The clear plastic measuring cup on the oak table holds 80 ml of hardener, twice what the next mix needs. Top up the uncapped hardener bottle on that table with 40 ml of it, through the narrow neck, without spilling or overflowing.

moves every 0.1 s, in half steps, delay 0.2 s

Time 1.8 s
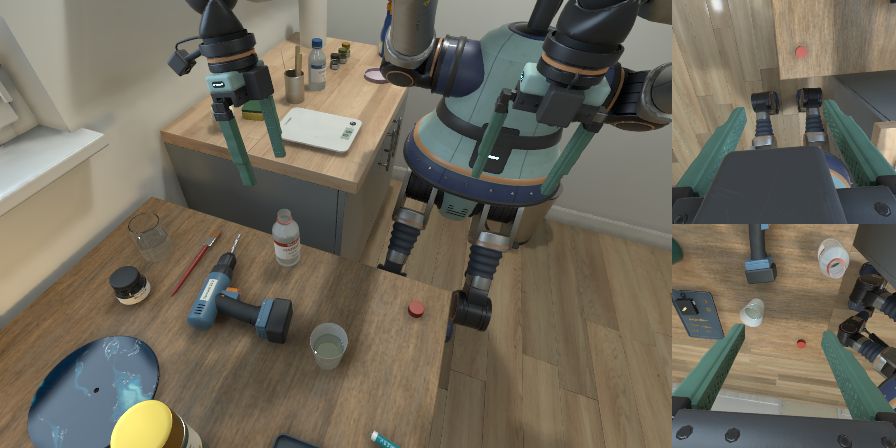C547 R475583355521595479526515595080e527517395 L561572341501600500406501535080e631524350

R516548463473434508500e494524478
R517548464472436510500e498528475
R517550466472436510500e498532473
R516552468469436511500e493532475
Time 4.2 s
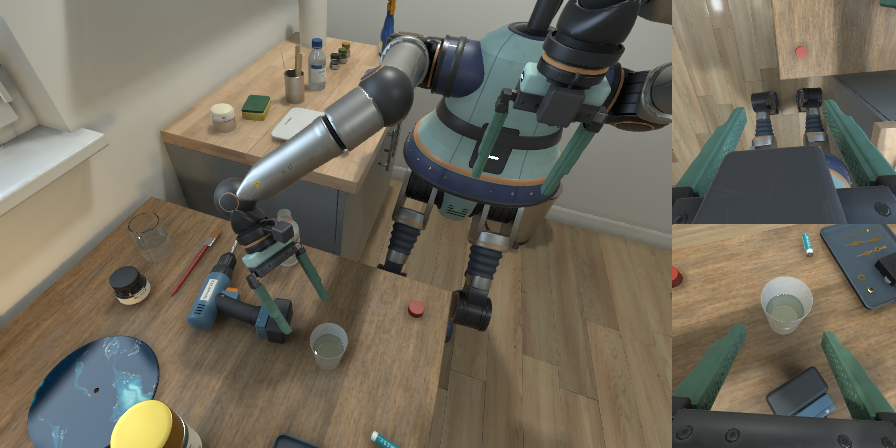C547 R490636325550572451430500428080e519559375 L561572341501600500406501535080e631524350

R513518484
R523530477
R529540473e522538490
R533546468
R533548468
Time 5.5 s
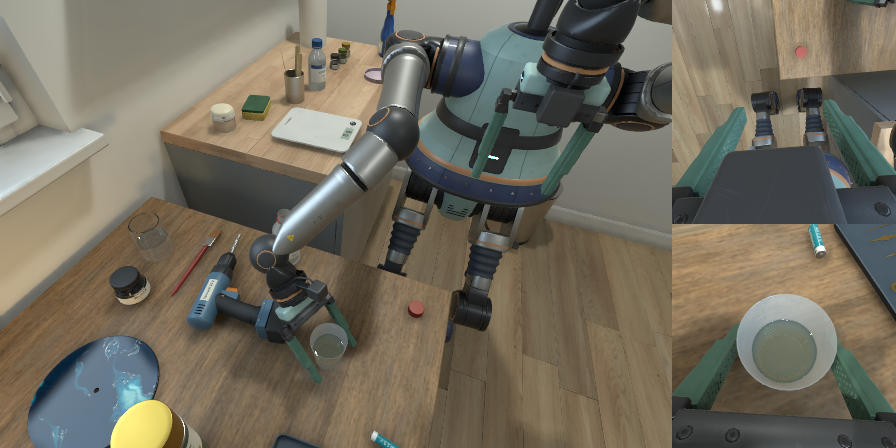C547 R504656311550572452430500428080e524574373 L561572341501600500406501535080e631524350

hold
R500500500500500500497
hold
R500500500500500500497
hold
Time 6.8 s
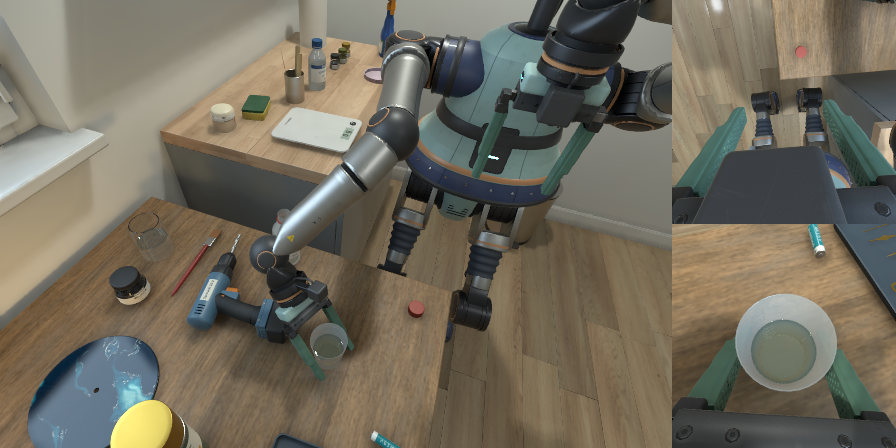C547 R504656311550572451430500429065e524574373 L561572341501600500406501535080e631524350

R500500500500500500497
hold
R500500500500500500497
hold
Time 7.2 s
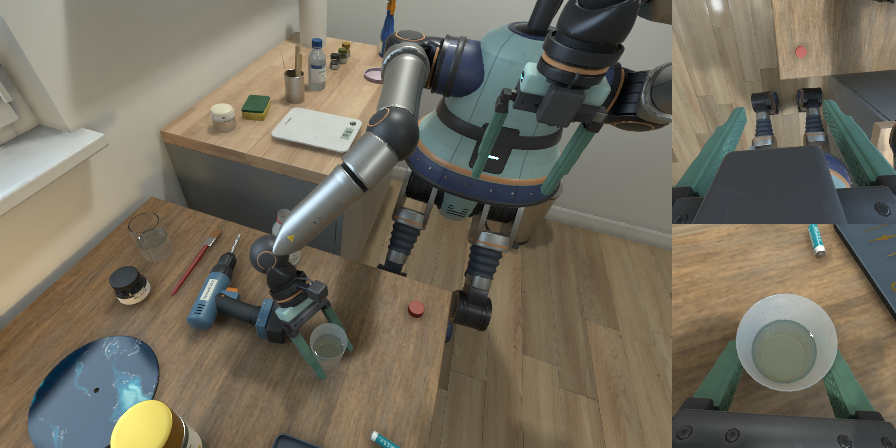C547 R504656311550572451430500429060e524574373 L561572341501600500406501535080e631524350

R500498500
R499486502
R499472502
R501462503
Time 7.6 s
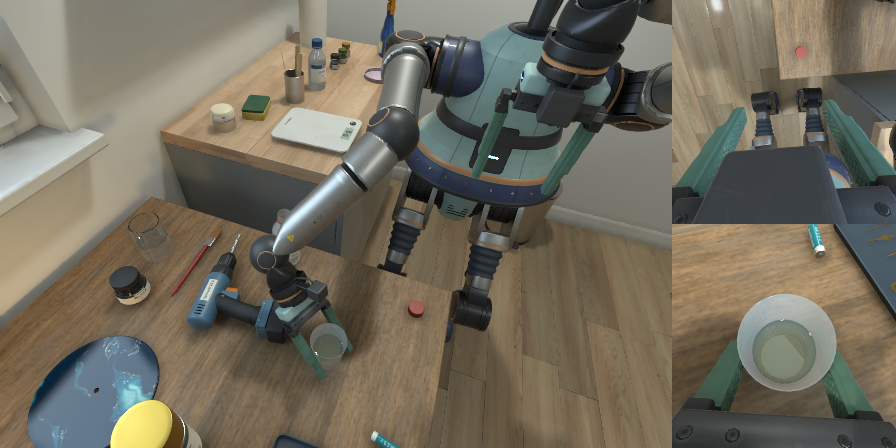C547 R504655311550572451430500429058e525573373 L561572341501600500406501535080e631524350

R499454506
R497436516
R495420528500502500500
R492414544500506500500
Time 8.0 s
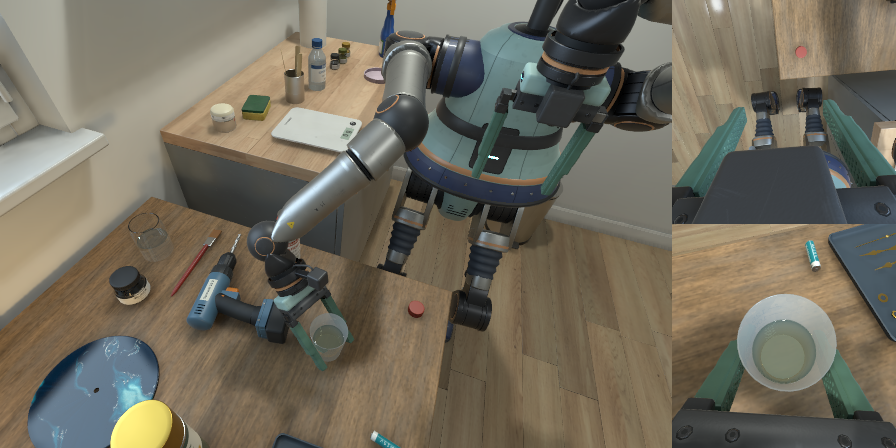C547 R504644313549572451430500429058e528566372 L561572341501600500406501535080e631524350

R488416558500510500500
R486426568501518498500
R484434578501522498500
R481444585503526499500
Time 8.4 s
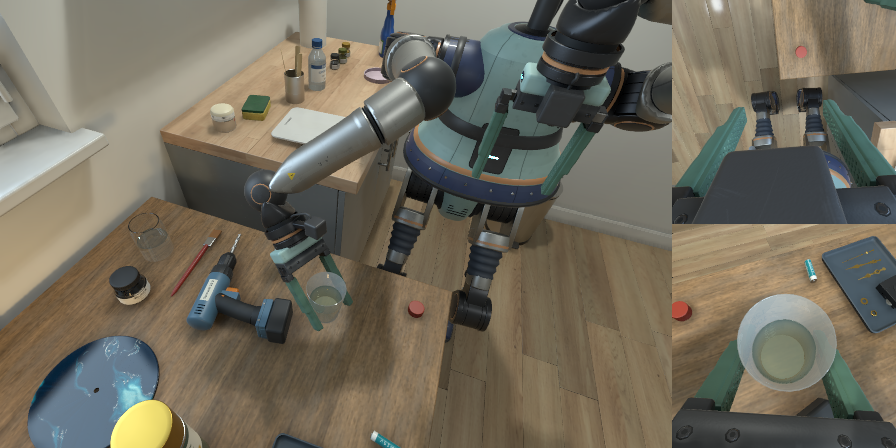C547 R501627325545572447424500435058e535551374 L561572341501600500406501535080e630524350

R479452591505530498500e516436524
R478464593510532496500e503434529
R478474593516532494500e500446526
R480486587520532493500e498454525
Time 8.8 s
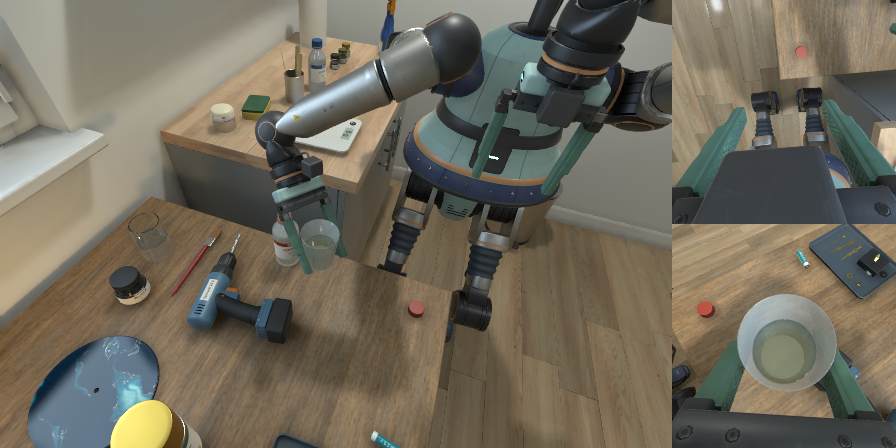C547 R497616345533573440411503454058e539538379 L561572341501600500406501535080e630524350

R479492585523530492500e497458523
R479496580525528493500e497470518
R481500576528528495500e493470521
R482506573528526495500e496478516
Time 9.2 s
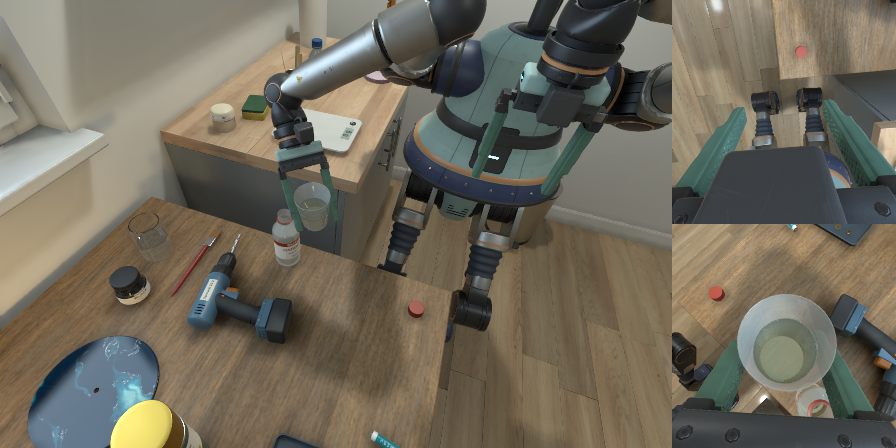C547 R493614363524580446404513476058e539529383 L561572341501600500406501535080e631524350

R481510570528524495500e497496503
R481516566530524495500e499510493
R481522561532522496500
R481530555532518496500
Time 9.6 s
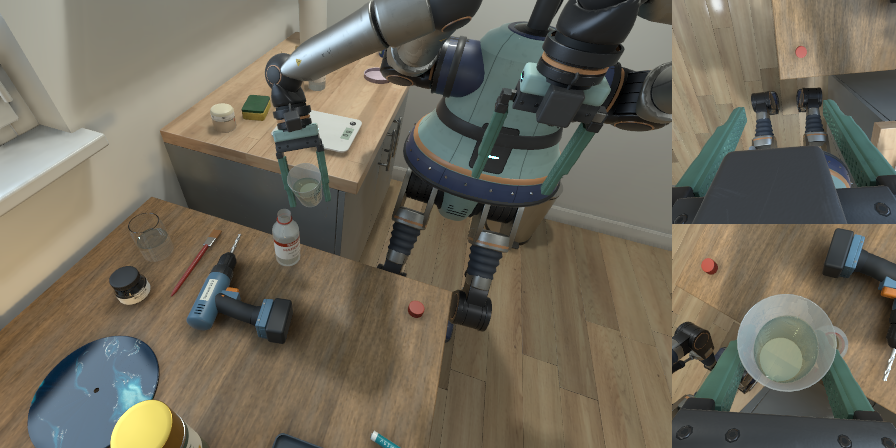C547 R489616378519589459402520499058e538527385 L561572341501600500406501535080e631524350

R479538545530514495500
R482540523519508495500
R486536503510504496500
R493522497
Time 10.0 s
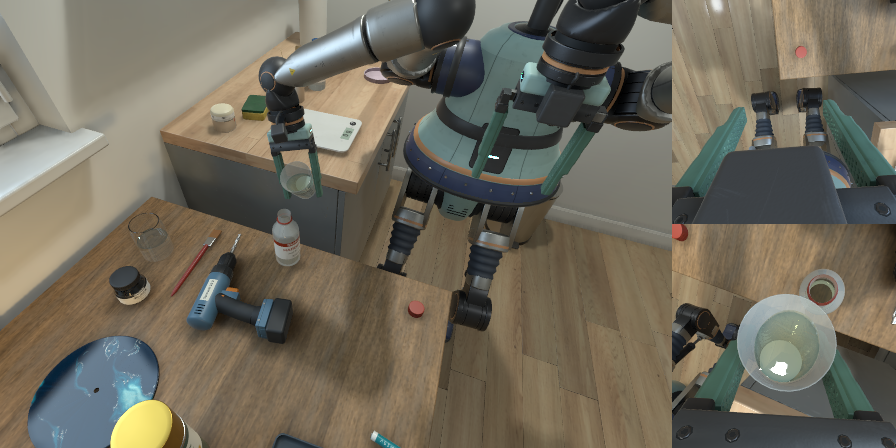C547 R485623387519595476403522513058e534534381 L561572341501600500406501535080e631524350

hold
R500500500
hold
hold
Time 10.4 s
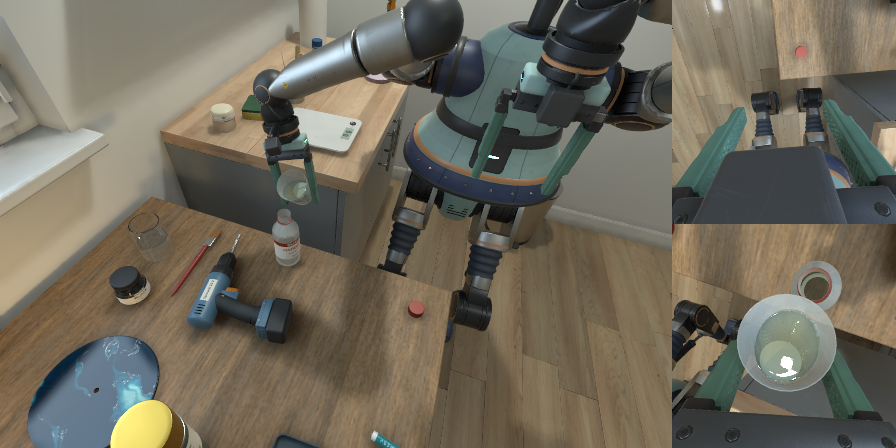C547 R484626387519596478404523514058e532536380 L561572341501600500406501535080e631524350

R500500500502500501500
R500500500504500500500
R501500498506500496500
R501500498509500495500
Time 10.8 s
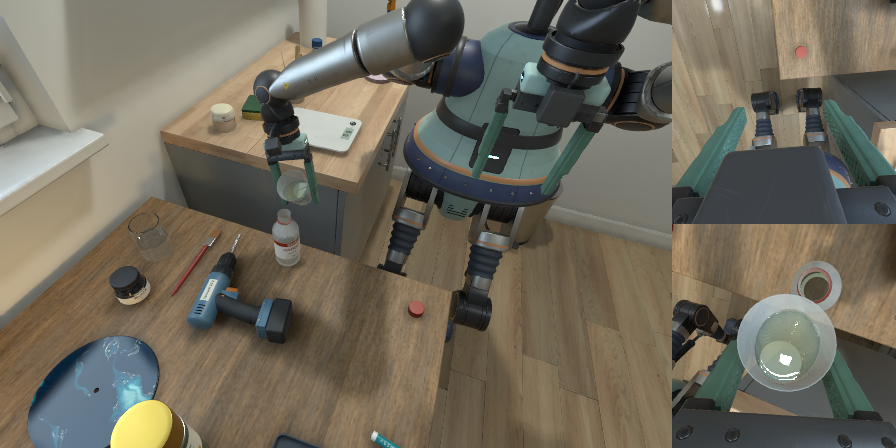C547 R484626387519596479404522515058e533536380 L561572341501600500406501535080e631524350

R500500500511500494500
R503500499513500495500
R501502498511500494500
R501502498511500494500
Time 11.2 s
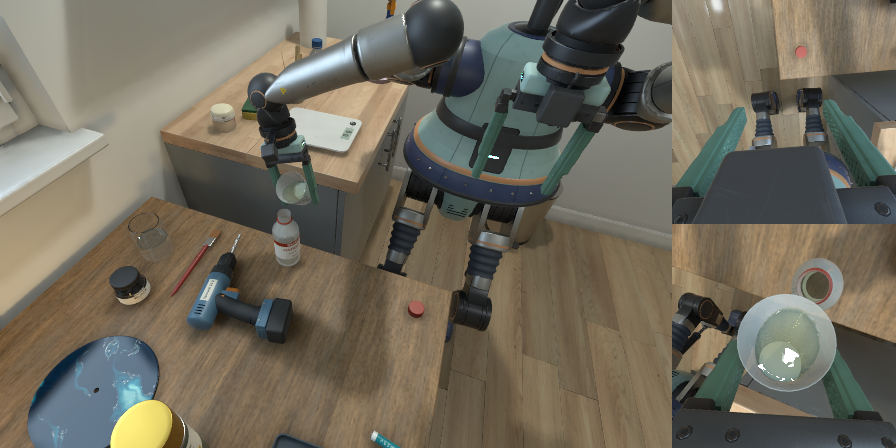C547 R484626386523596487405525517058e533538379 L561572341501600500406501535080e631524350

R501502498511500494500
R501500498510500496500
R500500500506500496500
R500500500503500497500
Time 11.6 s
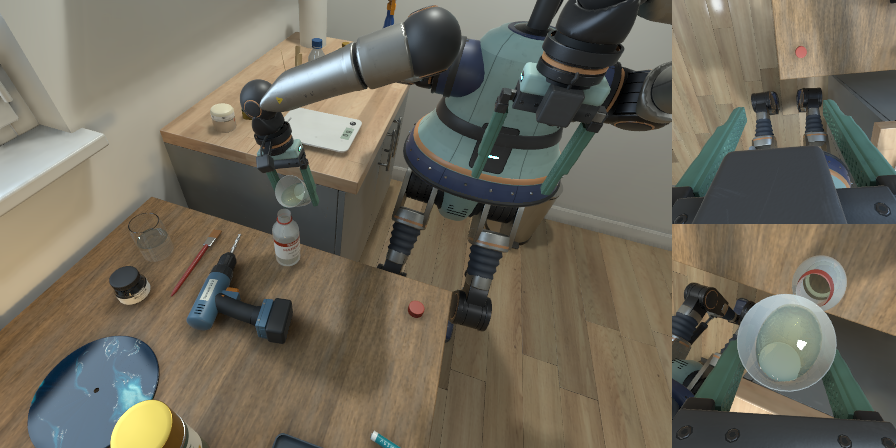C547 R484627386527596495406528519058e532541378 L561572341501600500406501535080e631524350

hold
hold
hold
hold
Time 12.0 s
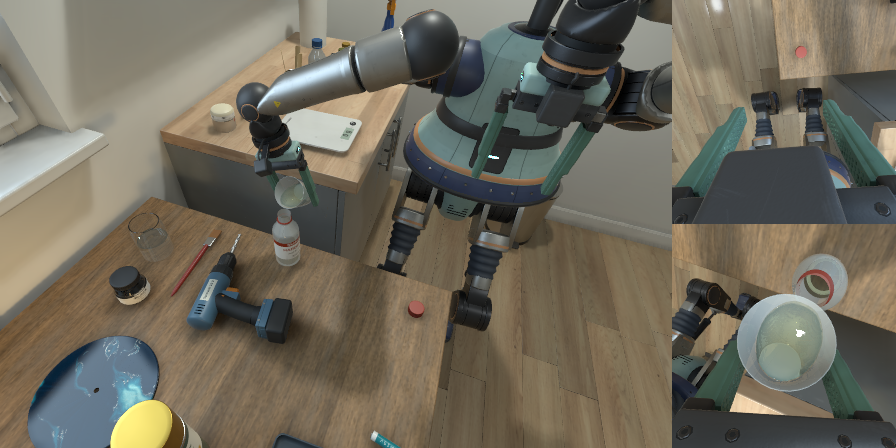C547 R484627386528596496406529519058e532541378 L561572341501600500406501535080e631524350

hold
hold
hold
R501500498503500499500
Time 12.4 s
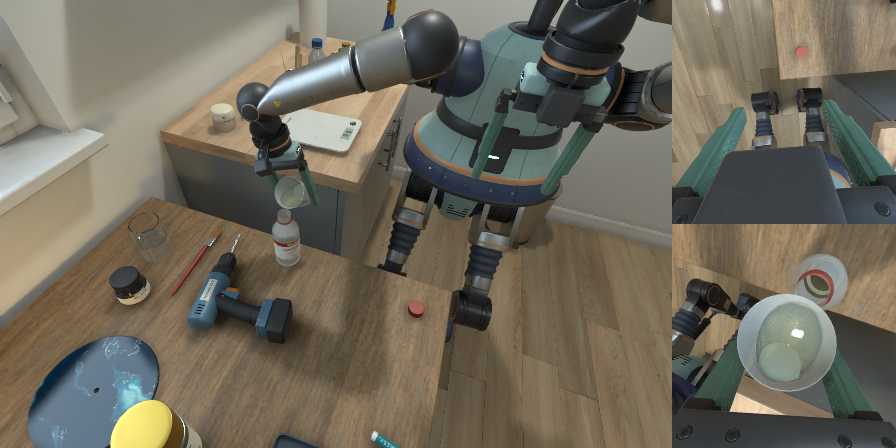C547 R484627386528596496406529519058e532541378 L561572341501600500406501535080e631524350

R500500500503500497500
R500498500505500498500
R499498502505500498500
R501498503505500498500
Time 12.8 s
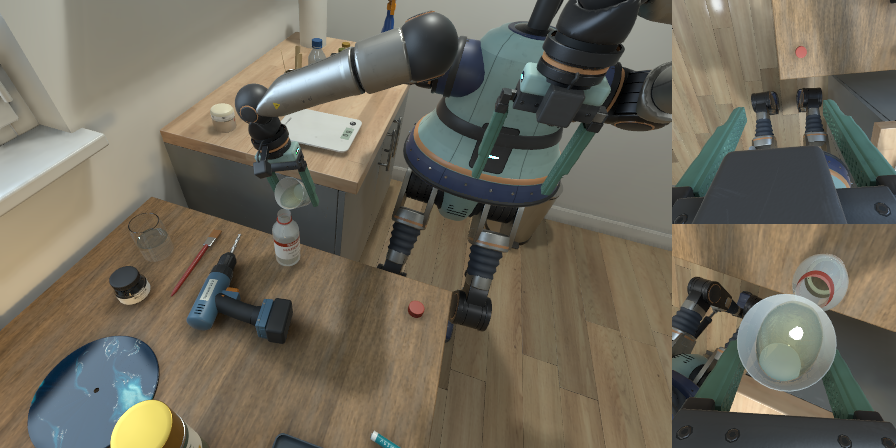C547 R484627386530596499407529520058e531542377 L561572341501600500406501535080e631524350

R501498503506500496500
R502496501
R499496502505500498500
R501496503505500498500
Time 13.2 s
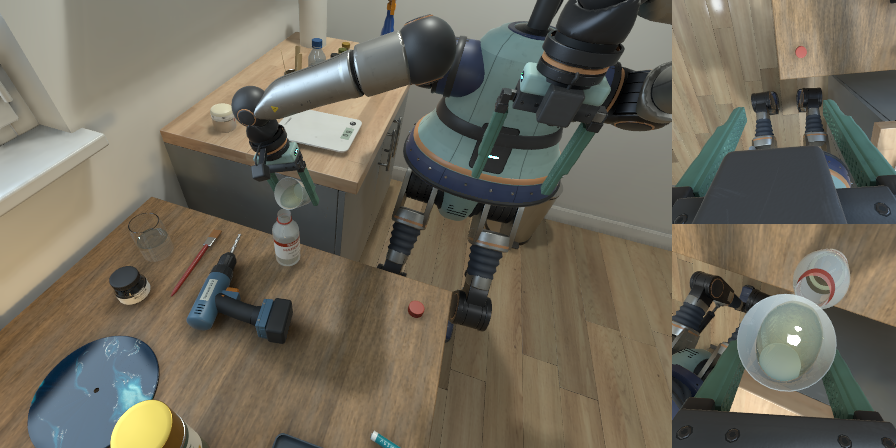C547 R485627386532595502407530521058e531543377 L561572341501600500406501535080e631524350

R502498501505500498500
R500498500503500497500
hold
hold
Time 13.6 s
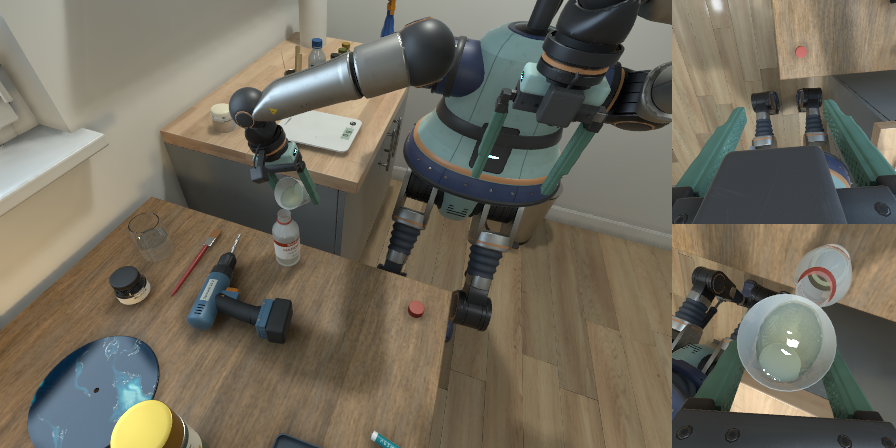C547 R485626387533594506408531522058e531543377 L561572341501600500406501535080e631524350

hold
R502500501503500499500
hold
R500498500
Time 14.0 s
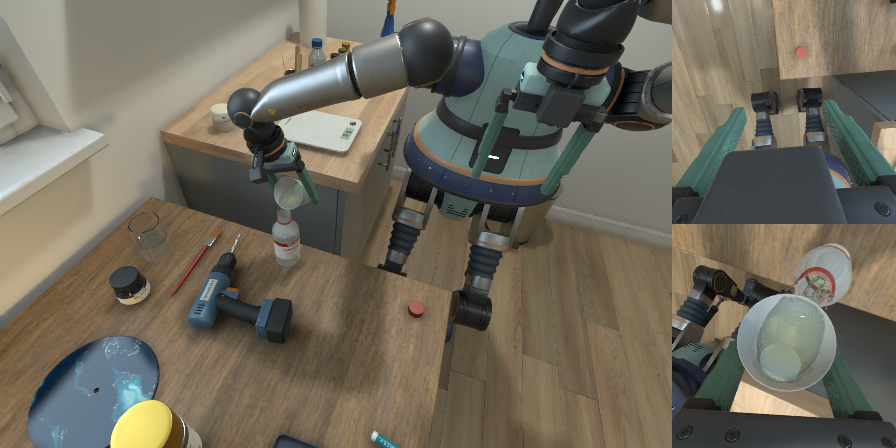C547 R485626387534594506408532522058e530544377 L561572341501600500406501535080e631524350

hold
R500498500503500499500
hold
hold
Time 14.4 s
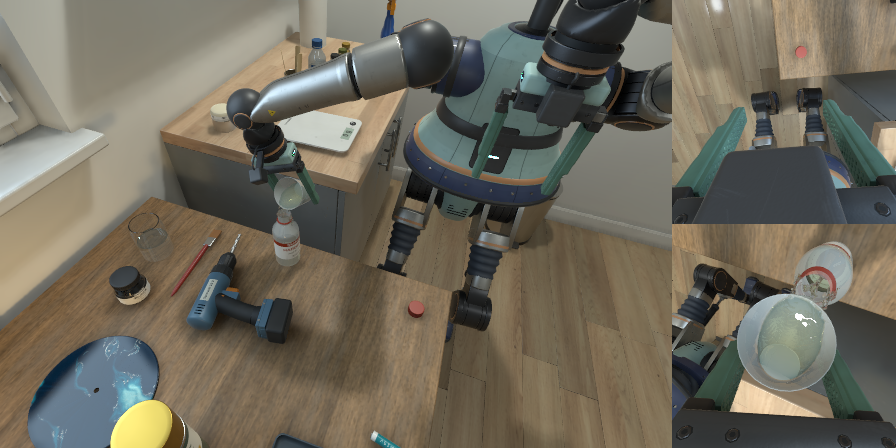C547 R485626387534594507408532523058e530544377 L561572341501600500406501535080e631524350

hold
hold
R500498500503500499500
hold
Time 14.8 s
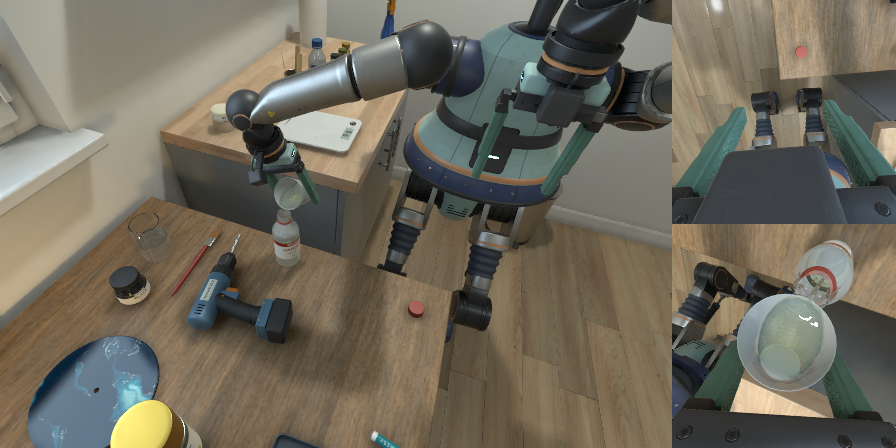C547 R485626387535594508408532523058e530544377 L561572341501600500406501535080e631524350

hold
hold
hold
R499500502503500499500
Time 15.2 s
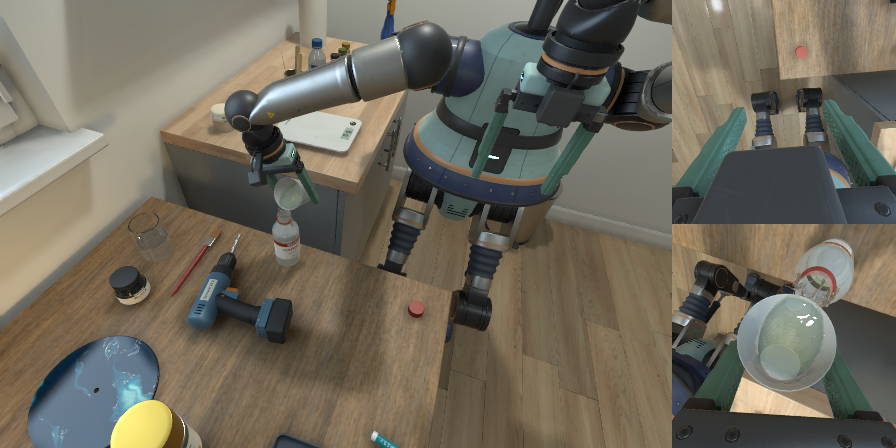C547 R485625387535593509408532523058e530544376 L561572341501600500406501535080e631524350

hold
R500498500
hold
R500498500501500498500
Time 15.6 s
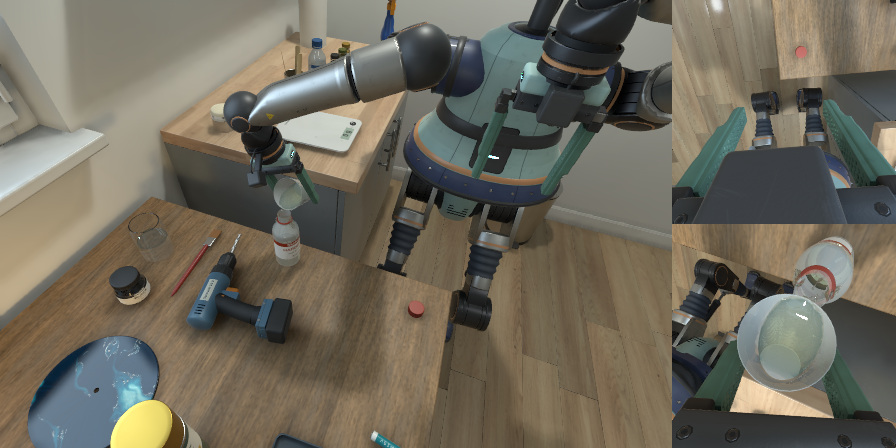C547 R485625387535593510408532524058e530545376 L561572341501600500406501535080e631524350

hold
hold
R502500501502500501500
hold
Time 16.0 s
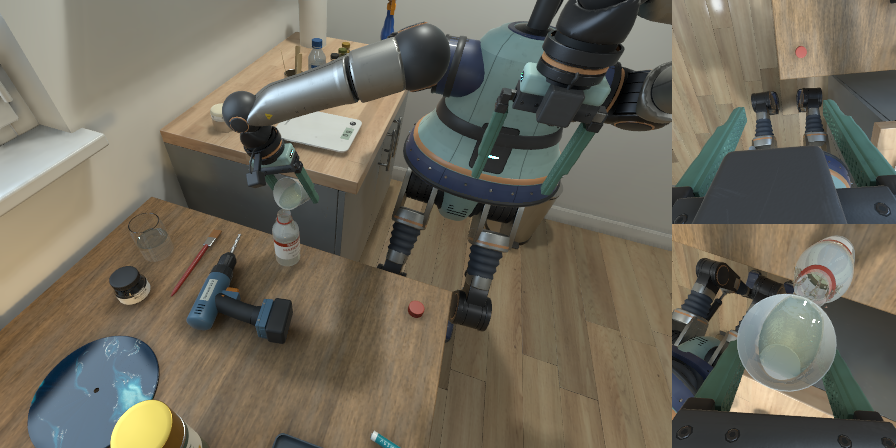C547 R485625387536593510409533524058e529545376 L561572341501600500406501535080e631524350

R500498500503500499500
hold
hold
hold
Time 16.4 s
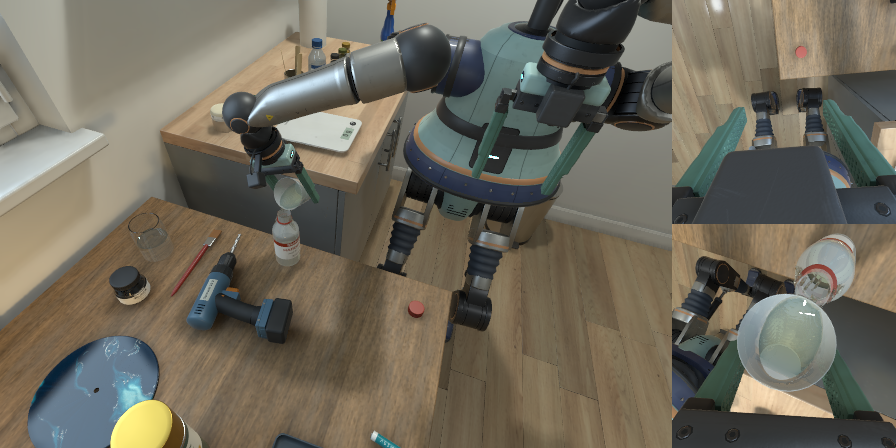C547 R485625387537592512409533524058e529545376 L561572341501600500406501535080e631524350

hold
R500500500503500499500
R500498500
hold
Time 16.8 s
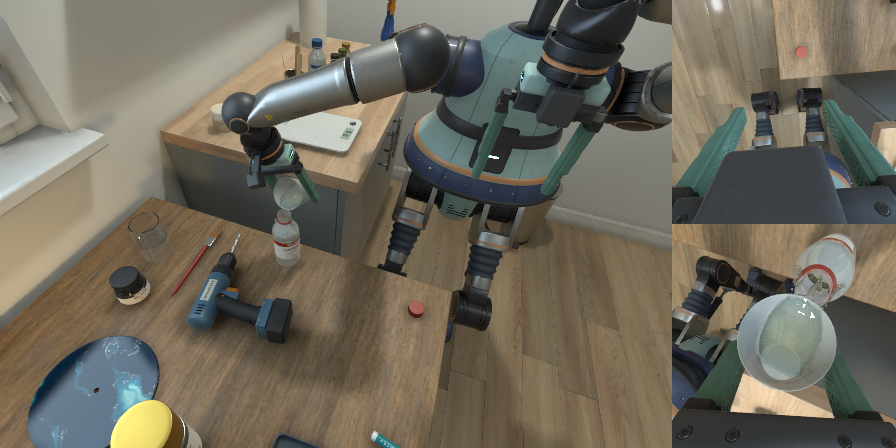C547 R485625387537592513409533525058e529545376 L561572341501600500406501535080e631524350

hold
R500500500501500498500
hold
R502500501503500499500
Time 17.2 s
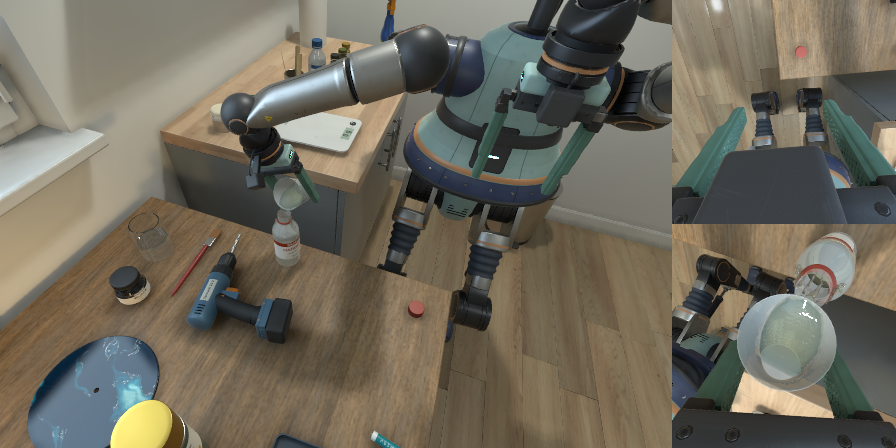C547 R485625387537592513409533525058e529545376 L561572341501600500406501535080e631524350

R502498501
hold
hold
R500498500501500498500
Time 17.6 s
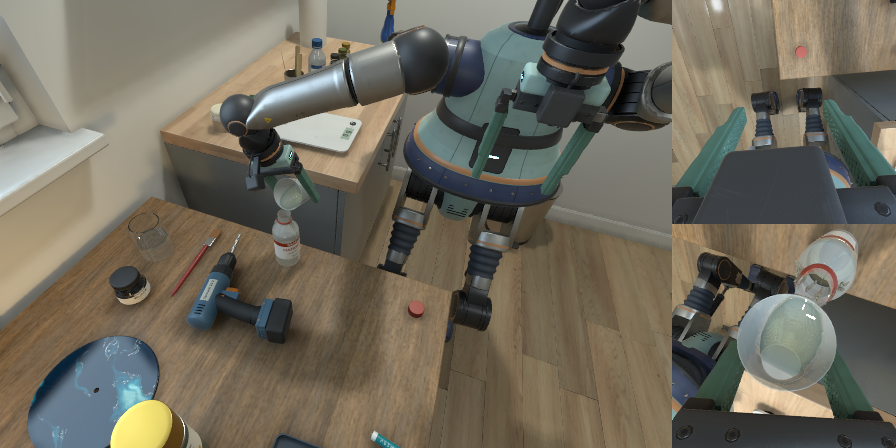C547 R485625387538591514409534525058e529546376 L561572341501600500406501535080e631524350

R500498500503500499500
hold
hold
hold
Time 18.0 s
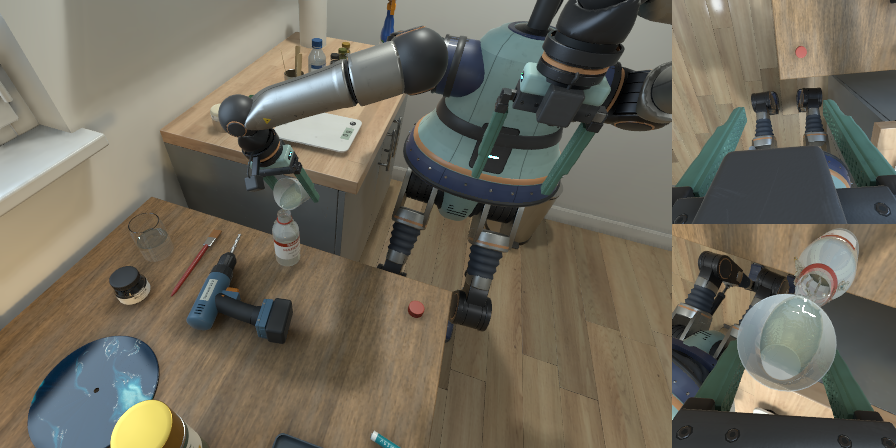C547 R485625387538591515409534526058e529546376 L561572341501600500406501535080e631524350

R500500500501500498500
R500500500503500499500
hold
R500498500
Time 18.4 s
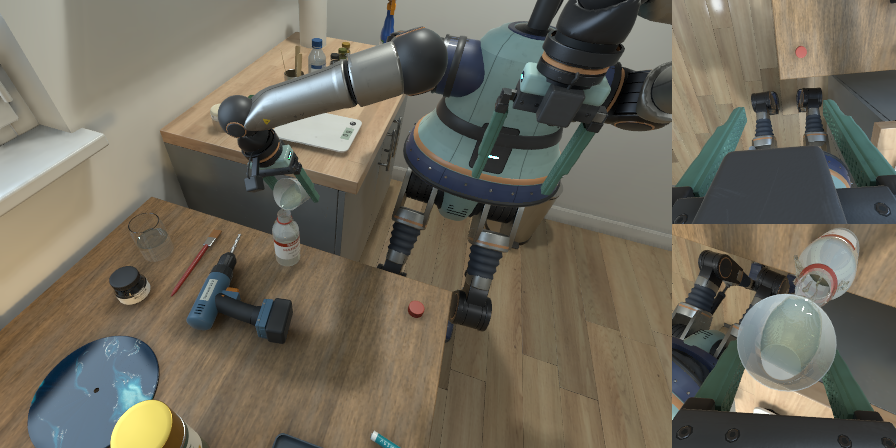C547 R485625387539591516410534526058e529546376 L561572341501600500406501535080e631524350

hold
hold
hold
hold
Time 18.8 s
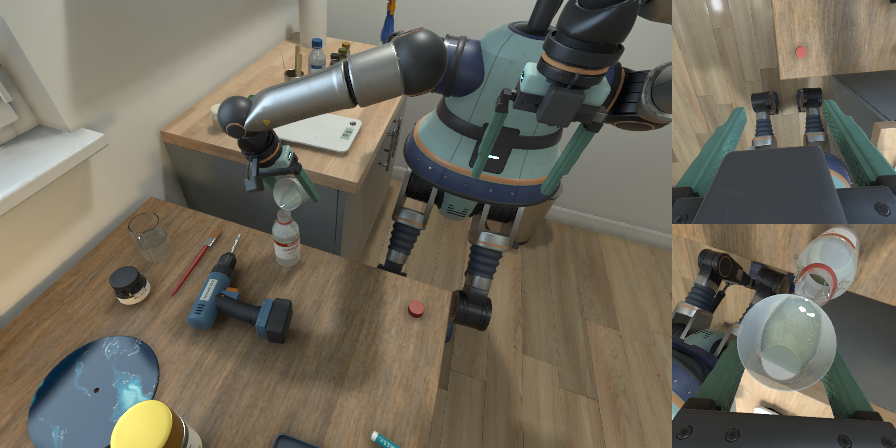C547 R485625387539591516410534526058e529546376 L561572341501600500406501535080e631524350

hold
hold
hold
hold
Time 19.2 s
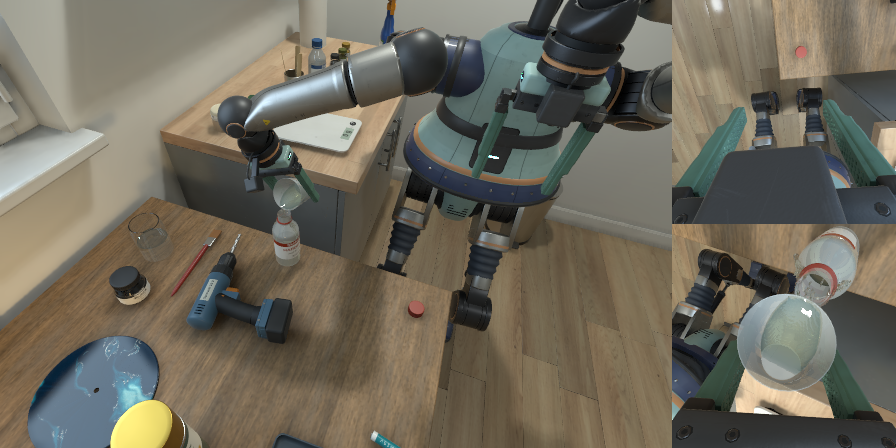C547 R485624387539591516410534526058e529546376 L561572341501600500406501535080e631524350

hold
hold
hold
R499500502501500498500
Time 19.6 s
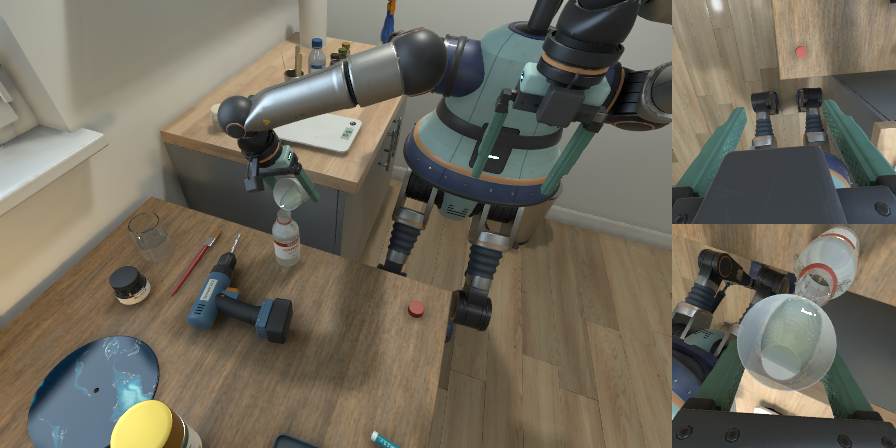C547 R485624387539591516410534526058e529546376 L561572341501600500406501535080e631524350

hold
R499498502503500499500
R502498501503500499500
R502498501503500499500
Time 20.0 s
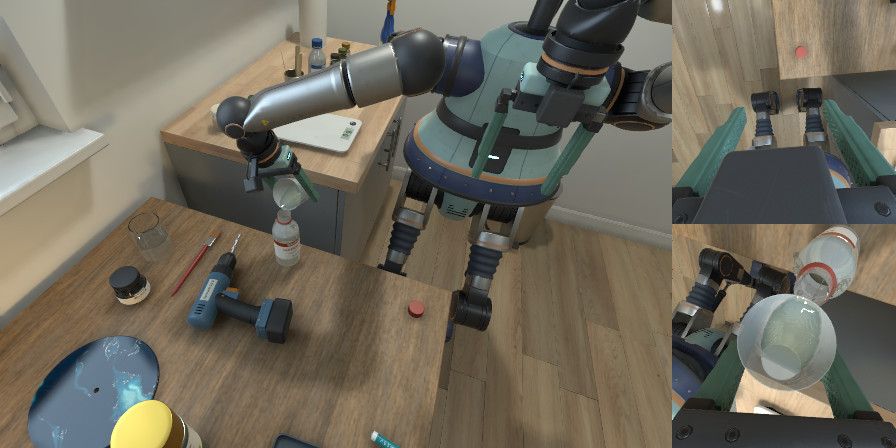C547 R485624387539590517410534526058e528547376 L561572341501600500406501535080e631524350

hold
R500500500501500498500
hold
R500500500503502499500
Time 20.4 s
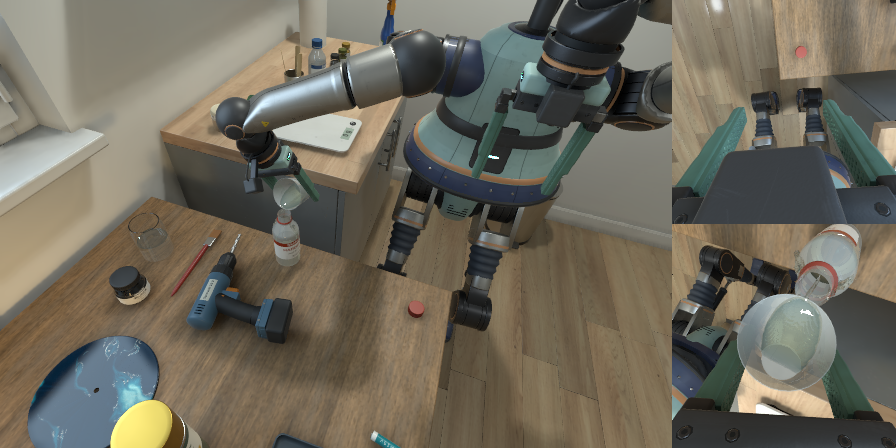C547 R485624388540590518410535527058e528547376 L561572341501600500406501535080e631524350

R500498500
hold
hold
R500500500501500498500
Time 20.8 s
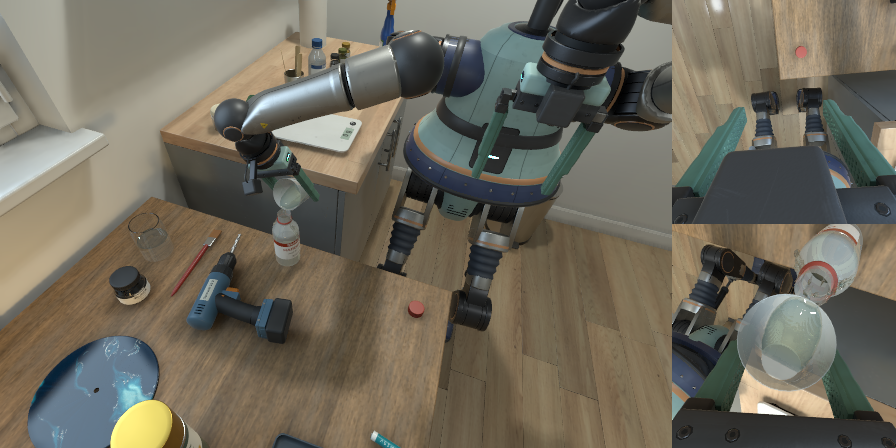C547 R485624388541589519411535528058e528547376 L561572341501600500406501535080e631524350

hold
R500500500503500499500
R500498500
R500500500499498502500
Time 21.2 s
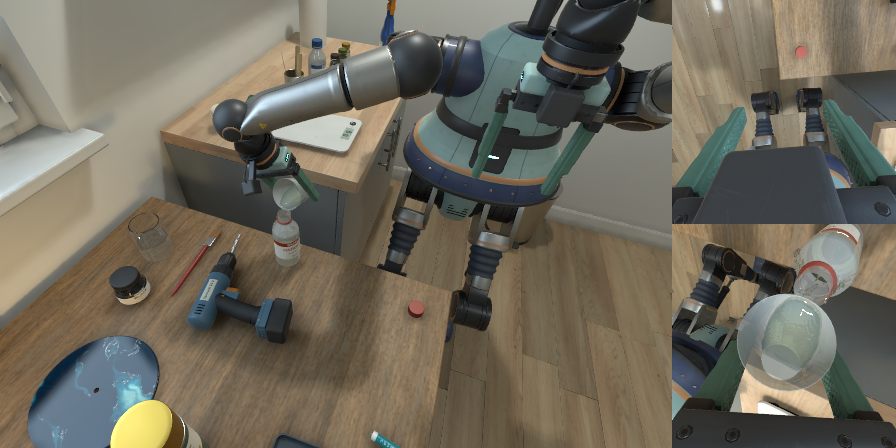C547 R485624388542589520411535528058e527547376 L561572341501600500406501535080e631524350

R500502500494498504500
R500504500490500504500
R500502500487502505500
R509496504486500507500
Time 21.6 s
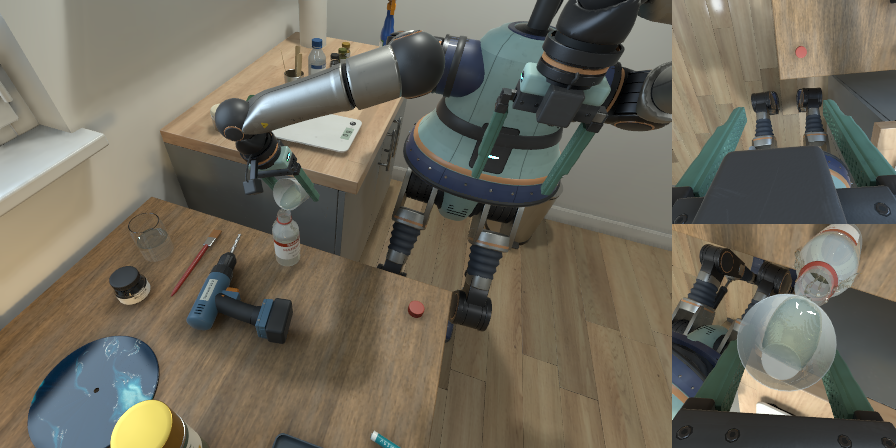C547 R485625388540590517410535526058e528547376 L561572341501600500406501535080e631524350

R521488507483500508500
R527482503479498508500e536460513
R529480493475496509500e534446523
R528482479470494509500e529442530
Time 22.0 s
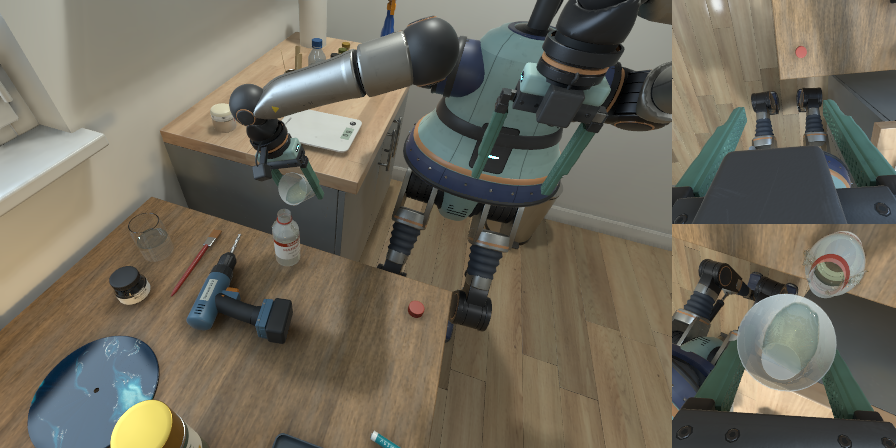C547 R489623388534594505408532522058e534540378 L561572341501600500406501535080e631524350

R527486468466492507497e523452527
R521490461467488506500
R519492456468486504500
R517494449466484503500
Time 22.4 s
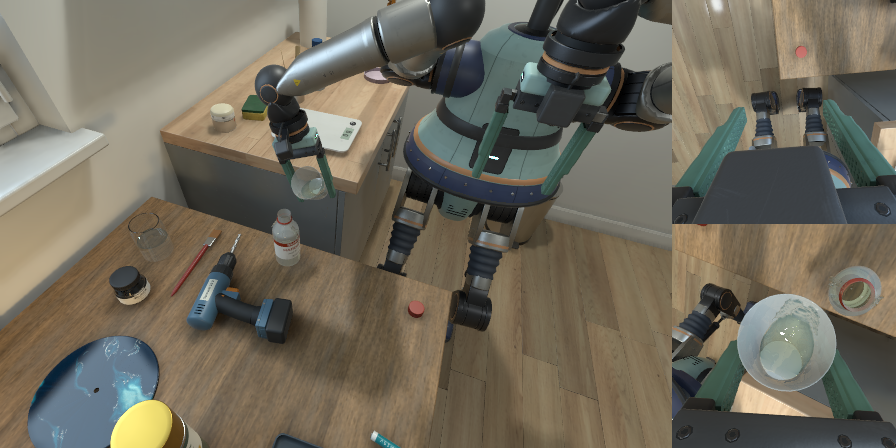C547 R494620382529594484405531508058e539530383 L561572341501600500406501535080e630524350

R516496448468484504500
R513498445470482505500
R514500441470480505500
R513502438470480505500
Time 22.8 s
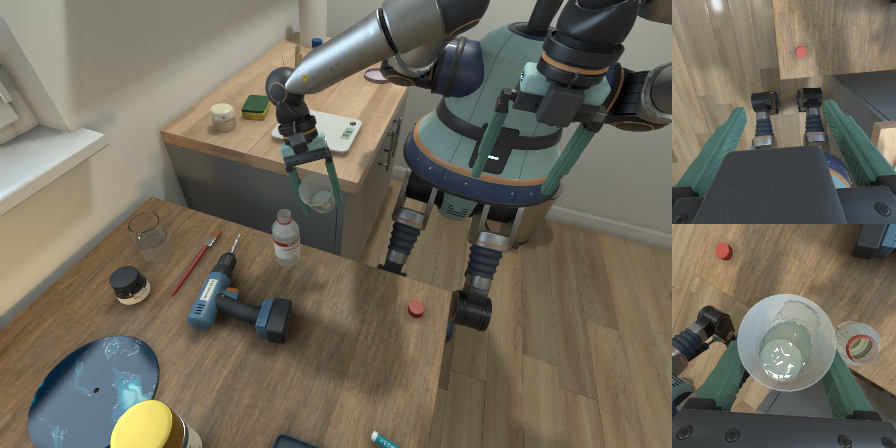C547 R498619371529589466404527489058e540527385 L561572341501600500406501535080e630524350

R510504435470478505500
R509508432472478505500
R510512430473476506500
R511516429475474507500
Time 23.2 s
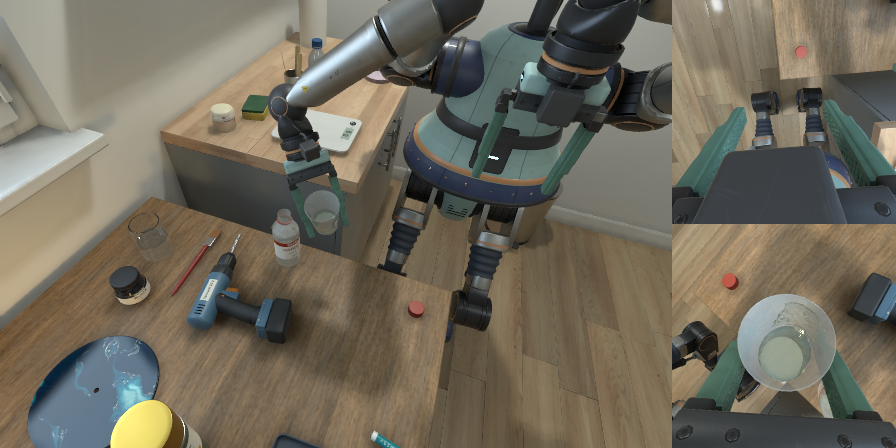C547 R500620357533582452407519468058e537528384 L561572341501600500406501535080e631524350

R511518424476474505500
R509526417478472506500
R508534414480472507500
R509542413485474505500
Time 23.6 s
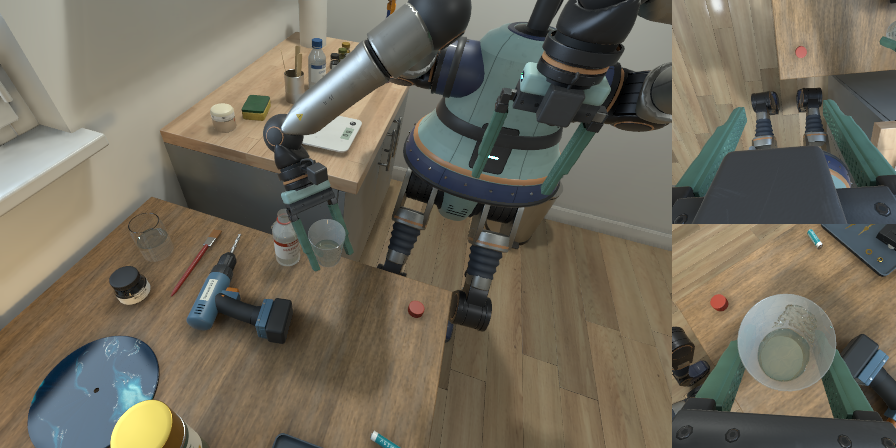C547 R502624340539575446415507448058e533534381 L561572341501600500406501535080e631524350

R505550415492476503500
R505560422497478503500e479586472
R503570432497484501500e489600474
R504578445500492500500e493604480
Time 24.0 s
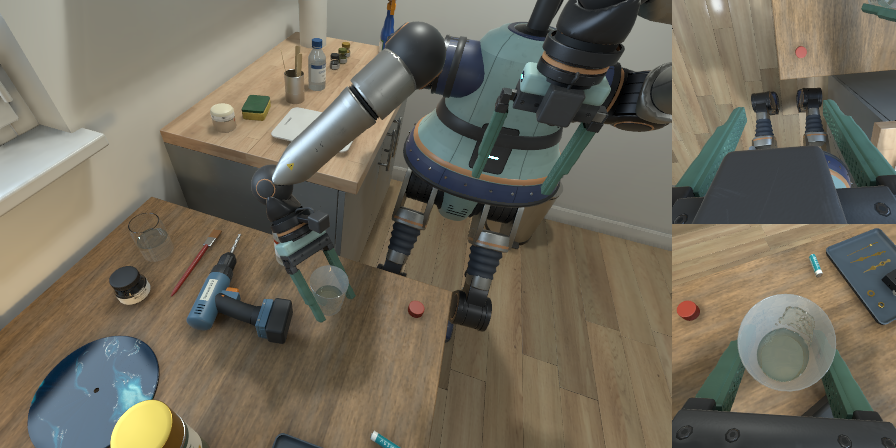C547 R503635321548572449427501432058e527550375 L561572341501600500406501535080e631524350

R502576460500498500500e493588491
R501564477e495568496
R498548488e498552499 Le500498500
R500534496
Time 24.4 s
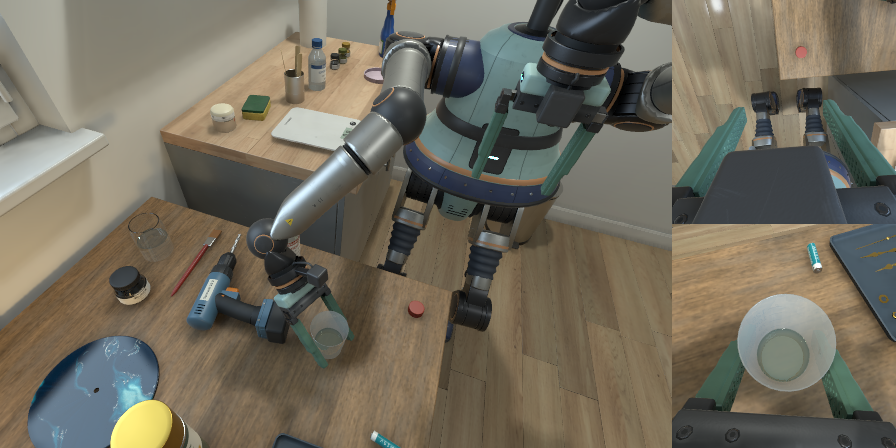C547 R504650312550572452430501429058e525569373 L561572341501600500406501535080e631524350

R501522498
R498512499
hold
hold
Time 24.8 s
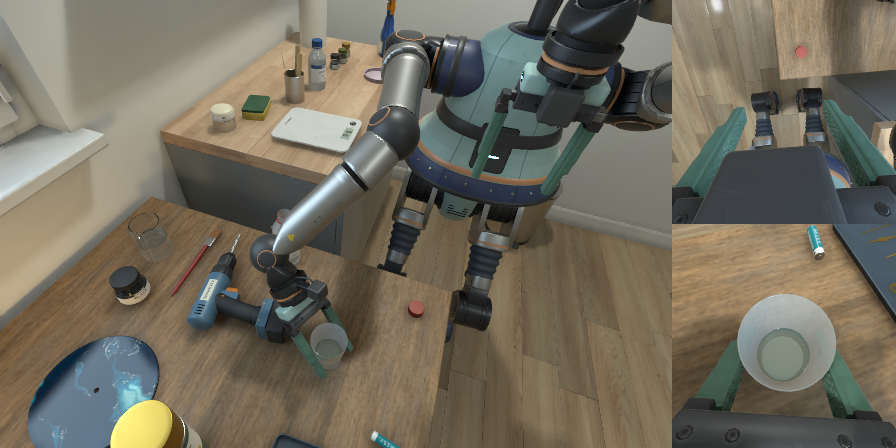C547 R504656311550572451430500429058e524574373 L561572341501600500406501535080e631524350

hold
hold
hold
hold
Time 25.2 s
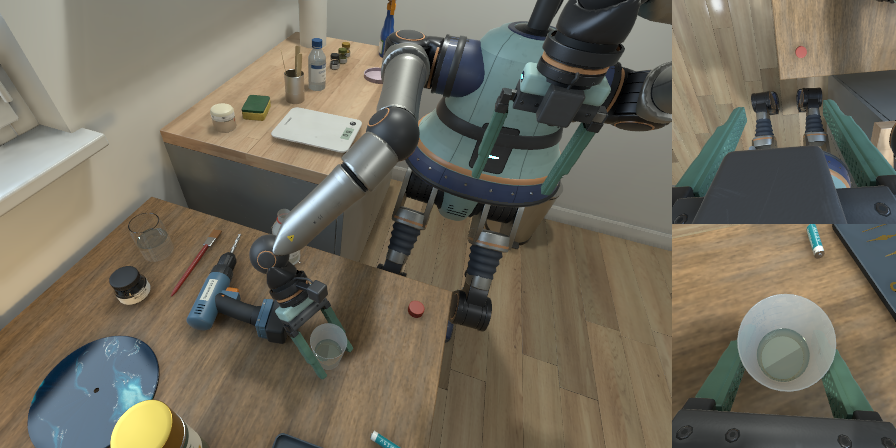C547 R504656311549572451429500429058e524574373 L561572341501600500406501535080e631524350

hold
hold
hold
hold
